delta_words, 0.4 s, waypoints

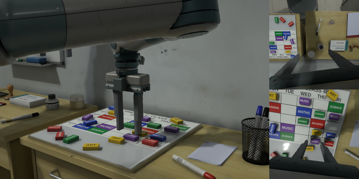R -25 309 865, 0 100 0, 80 0 -59, 57. L -323 114 1227, 0 100 0, -88 0 48, 128. Base. Camera 1107, -1 22 98, 100 3 0

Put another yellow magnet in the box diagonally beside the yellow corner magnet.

R left 38 down 4 near 17 ccw 7 close 1 L right 0 B500500500
